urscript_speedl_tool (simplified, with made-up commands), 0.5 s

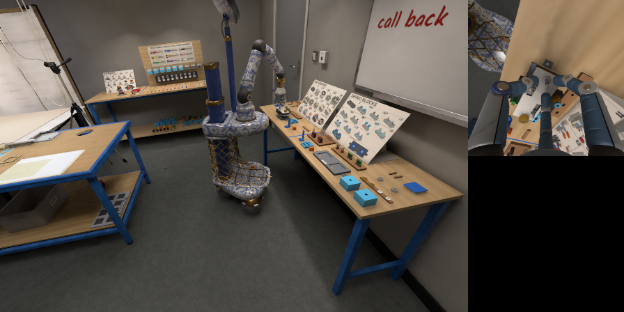R 355 574 1718, 1 100 1, 99 -1 12, 28, tips 0 -22 147, 19 11 146, -19 11 146. Base. Camera 1392, -5 53 85, 100 9 0

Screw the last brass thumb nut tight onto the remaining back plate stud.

speedl(in_tool([0.000, 0.001, 0.001, 0.00, 0.00, -2.13]), a=5)
rq_move(204)
set_thumb([0.000, 0.000, 0.000])
set_index([0.000, 0.000, 0.000])
set_middle([0.000, 0.000, 0.000])
set_base([0.000, 0.000, 0.000])
